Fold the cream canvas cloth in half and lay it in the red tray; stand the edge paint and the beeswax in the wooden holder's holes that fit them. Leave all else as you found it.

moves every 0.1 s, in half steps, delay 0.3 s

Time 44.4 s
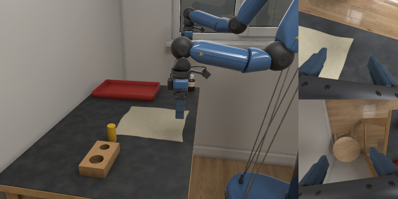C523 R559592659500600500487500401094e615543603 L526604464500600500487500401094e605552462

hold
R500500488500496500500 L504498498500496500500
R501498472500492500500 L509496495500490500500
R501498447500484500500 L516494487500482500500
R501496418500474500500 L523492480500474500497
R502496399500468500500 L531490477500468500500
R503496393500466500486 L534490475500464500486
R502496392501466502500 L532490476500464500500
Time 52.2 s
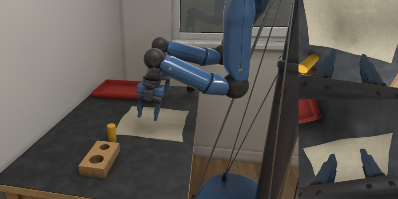C523 R510617532500600500597500477055e586574553 L496617475488599500597511476054e578585477

hold
hold
hold
R500514500500502500500 L503514501500502496500
R500530500500504500500 L502532499500504491500
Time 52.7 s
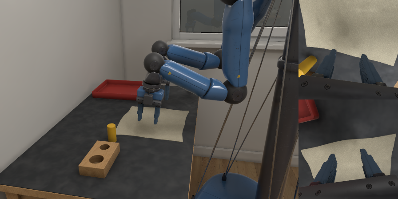C523 R510618532500600500597500477055e585577553 L496618475488599500597512476054e577589477

R497544499500504500500 L502548499500506487500
R496552500500506500500 L502556499500506484500
R497546499 L502548499500504488500
R500534500 L502534499
R502522499 L502522499
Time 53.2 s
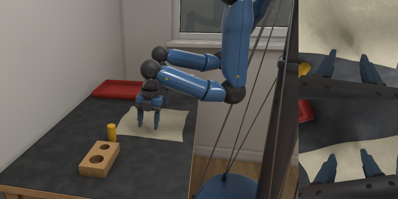C523 R510627532500600500596500473055e586577553 L496628475498600500596502473054e575589477

R503514501500500500490 L500514500500500500491
R500506500 L500510500
R498504501500500500490 L500510500500498500490
R498504501500498500500
R500502500500498500490 L500510500502498499490
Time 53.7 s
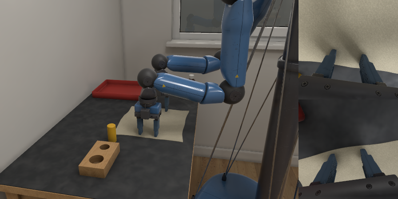C523 R510633532500600500596500473052e586577553 L496633475500600500596500472053e574589477

R500502500500498500490 L500510500502498499490
R498504501500498500490 L500510500502498499490
L500510500502498499490
R500502500500498500500 L500510500500498500490
R498504501500498500490 L500510500500498500490
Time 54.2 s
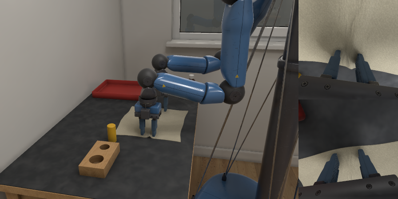C523 R510633532500600500597500474045e587577553 L496633475500600500596500474029e575589477

R497504499500498500490 L500510500502498499490
R497504499500498500490 L498510501502498499491
R498504501500498500490 L498510501502498499494
R498504501500498500492 L498510501502498499495
R498504501501498497492
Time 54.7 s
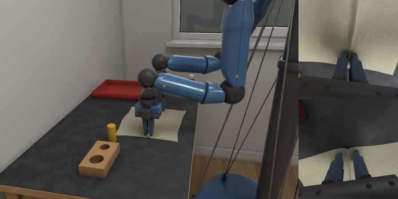C523 R510633532500600500597500476016e587578553 L496633475500600500597500476010e575589477

hold
R496502500500498500495 L496508500500498500500
R497494499 L496500500
R498484501 L496490500
R498470501 L496474502501500502500
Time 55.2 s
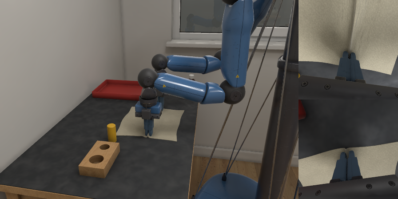C523 R510633532500600500597500477002e586577553 L497633475500600500597500477004e575589477

R500462500 L500462500500500504500
R500474500 L502472499
hold
R500498500
hold
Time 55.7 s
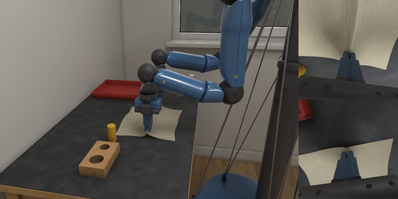C523 R509626532500600500597500478002e586577553 L496627475498600500597502477003e574589477

R500500500
L499500503
R501492506501504502500 L494492510502504504500
R499480514501508506500 L485480519501508506500
R496464527502512512500 L473464533501512511500
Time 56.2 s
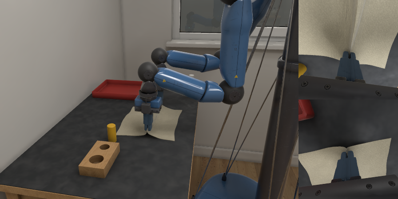C523 R510626532500600500597500478002e586577553 L496627475498600500597502477003e574589477

R494452540504516516500 L461450549504518516500
R494444547507520517500 L455442559506522519500
R494440547507522517500 L452440563507522521500
R493440545508524519500 L452440563510522522500
R491440546508522519500 L452440563511522521500
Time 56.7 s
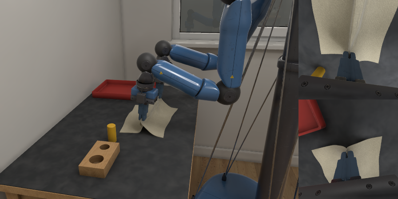C523 R508615540489599504593512465002e590579555 L488616486487599504592514464003e569589477

R492444548510522518500 L452442567511522519500
R493450549509522516500 L455448572509522516500
R493460554508522514500 L457460580507522512500
R494470560507524512500 L457468585507522508500
R495476562507524510500 L457474589505524504500
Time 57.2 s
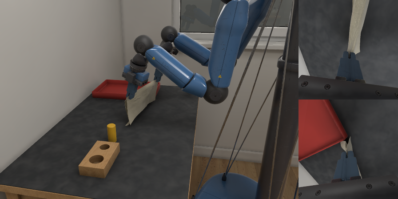C523 R506599553474595515580530448002e591580558 L475600504471594517579534448003e557589479

R494476560507522510500 L459476593504524503500
R492476561507522510500 L461476592505524502500
R492478561507524508500 L461476592505524502500
R494480556507524508500 L462480594505524504500
R496482555505524509500 L464482597504526507500
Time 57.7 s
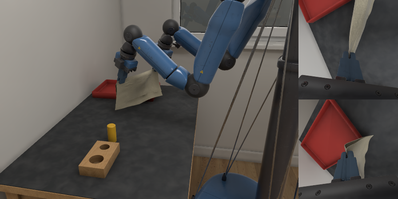C523 R505592570469591527564541435002e591580561 L463593530472592528564539434003e540584488

R500486550504526507500 L468488597505526509500
R504494545501530506500 L471494598504528511500
R504498541500532504500 L474498598504528511500
R504498541500532504500 L475498600505528513500
R501500540498530505500 L478498601505528513500
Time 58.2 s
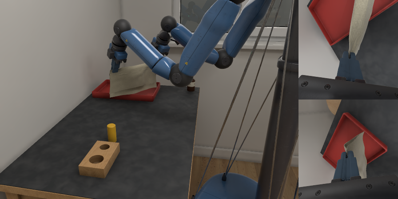C523 R504588586472588539540547421002e588579564 L453589559475589538540546421003e528577500

R500500538499530507500 L480500602507530512500
R498498538501532506500 L481500604507530512500
R495498537500532504500 L483500603507528512500
R493500538500530504500 L486498603508528511500
R492500536501530506500 L487498602510526510500
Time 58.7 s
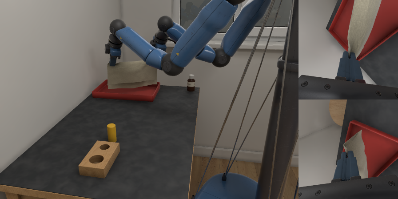C523 R504588596480587545515548414002e585578567 L448589585477585548515552416003e521568512

R490500535501530506500 L491498601510526510500
R489498534501528506500 L493500595509526509500
R491498525502522504500 L494500572508520507500
R493498517501514502500 L497500545506512503500
R499498507501508502500 L500500521504506503500
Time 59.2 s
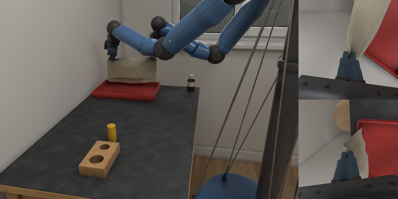C523 R502588606489586550488549413002e579574570 L445589614484578560489559420003e514553525

R500498500
hold
L499498498
hold
hold
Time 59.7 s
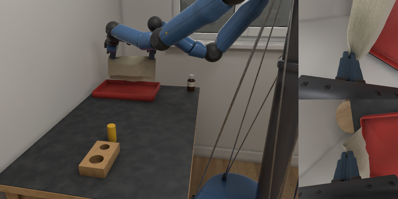C523 R501588608492586551481549415002e578572570 L445589620486576563483561423003e512548529

hold
hold
hold
R501514497497500499500 L498516496498500501500
R496532493492502498500 L496534493496500502500
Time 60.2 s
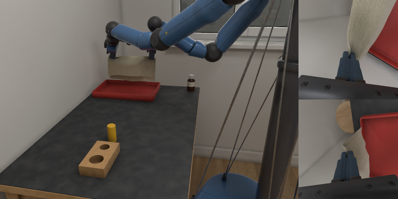C523 R501588608492586551481549415002e578572570 L445589620486576563483561423003e512548529

R494548485489502497500 L492548486492498502500
R491558475487502498500 L490558473490498503500
R490560460488502500500 L490558460492500502500
R490556448488502500500 L490556448492500502500
R491552441488500500500 L489552442492500502500
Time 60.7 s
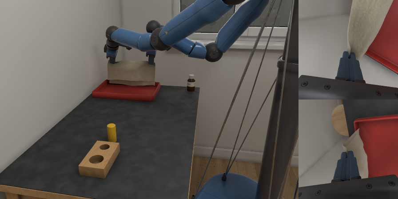C523 R499600604494590544481542411002e578573571 L443601615484580558482556419003e512549528

R490552439489500497500 L489552442492500502500
R489554442489502497500 L488554445492500502500
R488552445488502500500 L488556445492500502500
R489550447488502500500 L488552445494500501500
R490548448490502499500 L490548448495498503500
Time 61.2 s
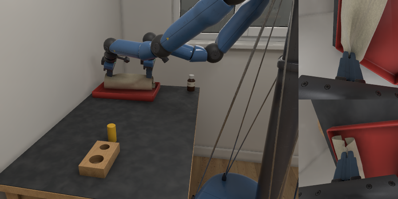C523 R496614590497593536481535408002e577572566 L440614602483583553482550415003e512555521

R491540455490502499500 L492540456495498503500
R493532463493500499500 L494532464494500501500
R496522475496500500500 L494520476
R499514485496500500517 L496514484498500501517
R500506491 L498508492
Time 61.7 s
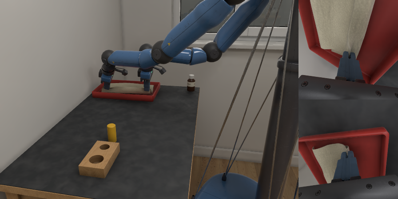C523 R494626577498596528480527406002e575570563 L437626589481586548481545413003e512559516

R501502497
R500500500 L502500499
hold
hold
hold
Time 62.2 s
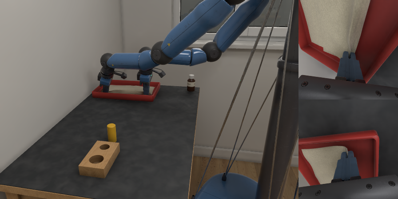C523 R493628575498597526480525405017e574570563 L437629587481586548481544412016e512560515

hold
hold
hold
R502498499 L502498499
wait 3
R501490497 L503490496
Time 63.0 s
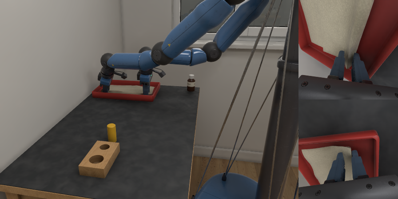C523 R493628575498597526480525405019e574570563 L437629586481586547481544412020e513560515

R503476496 L506478490
R508458498500502500500 L515458485498504501500
R516442505498504501504 L525440484495508503500
R530436522496506502500 L537426493491514505500
R544442540495508503518 L550420500489520506511
R556460556494510506500 L563430507488522507500
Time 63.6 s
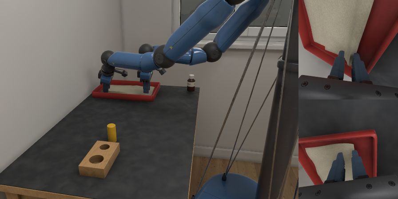C523 R494621574498597526479525405019e576571563 L439622584481586547479543412020e517566511

R563474566493510508514 L574446510488524507533
R568484570494510510500 L586468512488524507500
R569490572497510511503 L595488512488524507527
R570492574497512511500 L602498513488524507500
R570492574497512511500 L604500512489524504500
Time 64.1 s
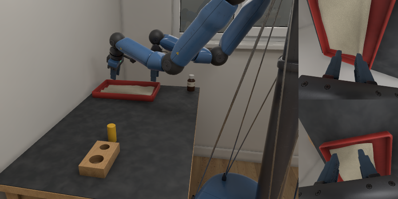C523 R508609588494598520470518406051e589579569 L455604584484590541460532414046e527572511

R570490574499510510500 L604502512489524504500
R570490574499510510500 L602502513489526504500
R570492574499510507500 L602500513489526504500
R571492575500510504500 L602500513489524504500
R571490575500512504500 L602502513489524504500
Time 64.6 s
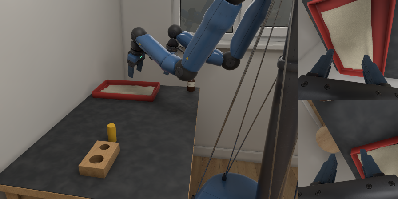C523 R528607608485597518459511409054e606586574 L484604587487593534440520423065e541579510

R571490573500512504500 L602500513490524503500
R571492573501510502500 L604500512489524501500
R570492574501510502500 L602500513489526501500
R568490575504510503500 L602500513490526503500
R565490569504510503500 L600500512490524503500
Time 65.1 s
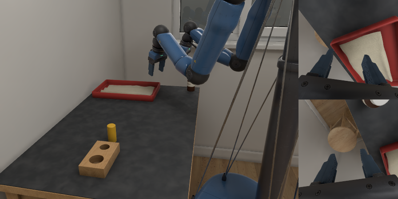C523 R548604629482596519449508414054e615587576 L512604590490596527423510437065e552581510

R551494552503508501500 L600500512492524502500
R535496535503506501500 L598500513496524500500
R517498518 L593502511497524499500
L585504510498522501500
L564504508500516500500
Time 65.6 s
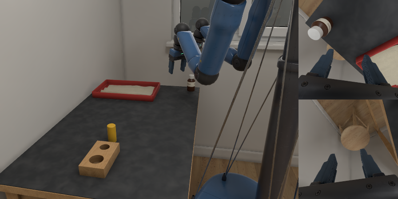C523 R565602646481596522442508419054e619587579 L541604594493598521410502457065e561582512

L541504505500510500500
L520502503
hold
hold
hold
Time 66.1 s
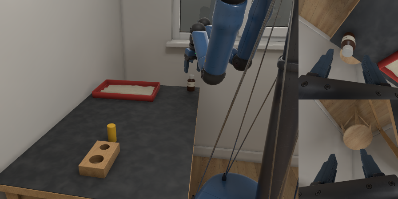C523 R566602647481595523441508419054e619587580 L558605596495598520404501472065e566582512

R500498500
L500502500
L498514501
L496530502496502500500
L496548505493502499500
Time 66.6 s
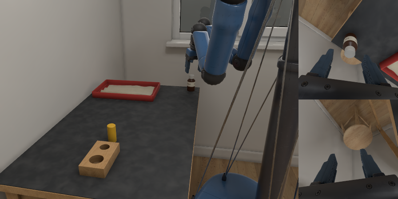C523 R566602647481595523441508419054e619587580 L558605596495598520404501471065e566582512

L494560506493500499500
L494560506495500498500
L495550507497500499500
L498534505
L499518503500500500495
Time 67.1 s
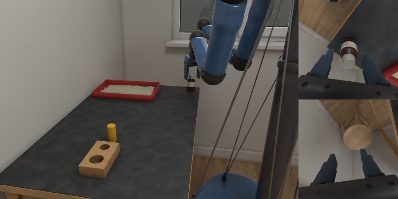C523 R566602648481595523441508419054e619587580 L557620598496599515404501472065e565582512

L500508500
L500504500
hold
L500500500500500500495
hold
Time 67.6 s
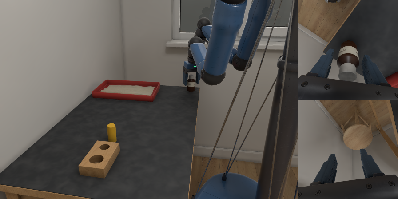C523 R566602647481595523441508419054e619587580 L557624598496599515404500472061e565582512

L500500500500500500495
hold
L500498500500500500495
hold
L500500500500500500495
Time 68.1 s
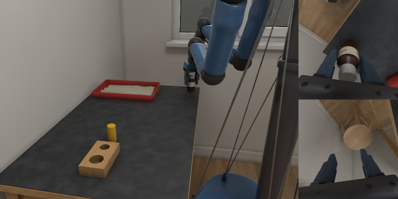C523 R566602647481595523441508419054e619587580 L557624598496599515404500472051e565582512

hold
L502498499500500500495
L501492497
L496480493500498500500
L488462482500494500505
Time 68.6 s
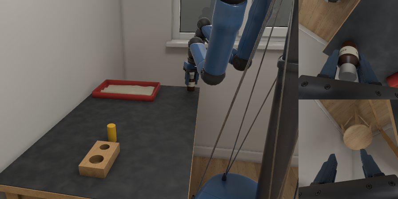C523 R566602647481595523441508419054e619587580 L557624598496599514404500472042e565582512

L478448464500492500500
L468450445500488500500
L459460429500484500500
L453476418500480500500
L449490411498478501500
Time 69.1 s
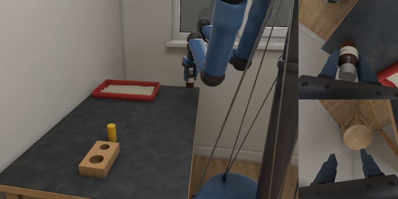C523 R566602648481595523441508419054e619587580 L552614591495599515406501466042e564584508

L448498408498478501500
L446500409498478501500
L446500409498480501500
L445502407500480500500
L447504406500478500500
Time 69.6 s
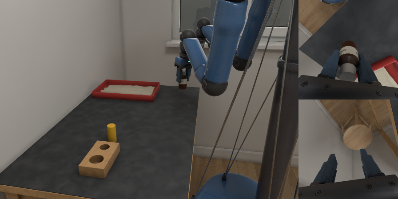C523 R566602647481595523441508419054e619587580 L538610567493599513414501448042e563588491

L448502408498478501500
L446500409499478503500
L446500409499478503500
L446498409498478501500
L445498407498478501500
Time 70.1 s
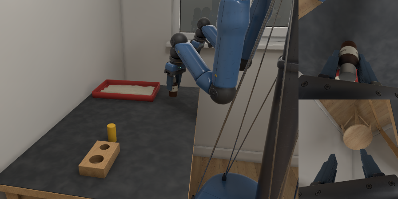C523 R566602647481595523441508419054e619587580 L523611542490599512426501432042e569589476

L447500406498478501500
L448500408498478501500
L445500407498478501500
L445500407498478501500
L445502407498478501500
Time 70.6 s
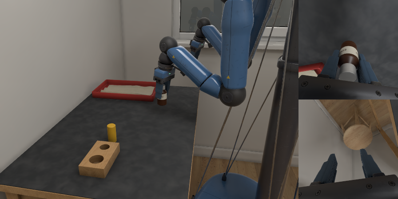C523 R566602647481595523441508419054e619587580 L508611516488599510442501419042e575589472

L446502409498478501500
L445502407498478501500
L445502407498478501500
L445502407498478501500
L444500405498478501500
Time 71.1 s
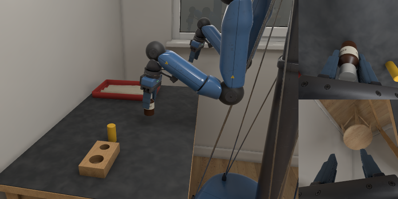C523 R566602647481595523441508419054e619587580 L494611491487599507460501408042e572589476

L444498405498478501500
L445498407498478501500
L447498406500478500500
L446498404500478500500
L447498406498478501500
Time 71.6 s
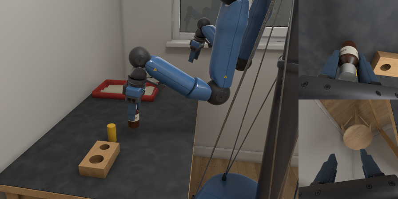C523 R566602647481595523441508419054e619587580 L479611466485599504479501402042e558589475

L445498407497478499500
L445498407498478501500
L448500408498478501500
L451502415498480501500
L457502425498484501500
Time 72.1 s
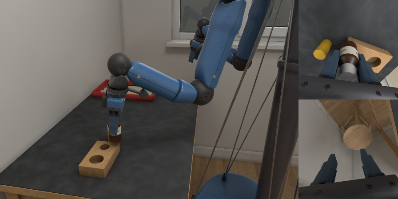C523 R566602647481595523441508419054e619587580 L464611441485599501500501400042e541585467

L470504446500488500500
L483504468500492500500
L491500487
hold
hold
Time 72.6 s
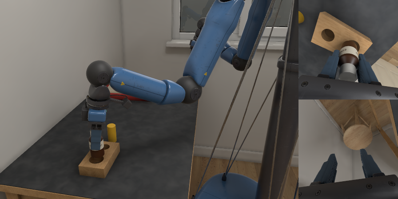C523 R566602647481595523441508419054e619587580 L454613423486599499514501401042e531579458

hold
L502504499
L503508496
L503514496
L504520498
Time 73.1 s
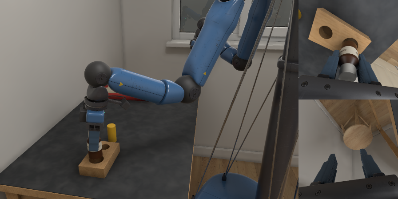C523 R566602647481595523441508419054e619587580 L454613423486599498514500401042e530579458

L502526499
L500530500
L500526500
L500518500500500500516
L502510499
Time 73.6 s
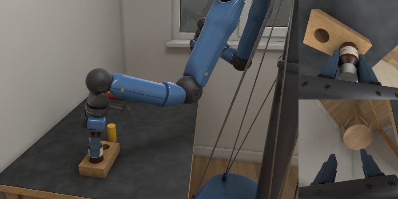C523 R566602647481595523441508419054e619587580 L454619423486599498514500401042e532580459

hold
hold
L500500500
hold
hold
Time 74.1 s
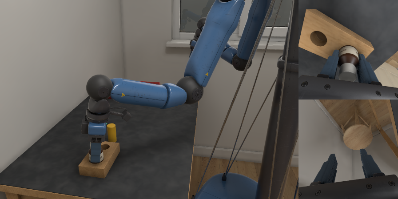C523 R566602647481595523441508419054e619587580 L454622423486599498514500401057e532580459

hold
L503486501499500503500
L505470502
L508448502499500503500
L510430506497500504500
L511430521496498509500
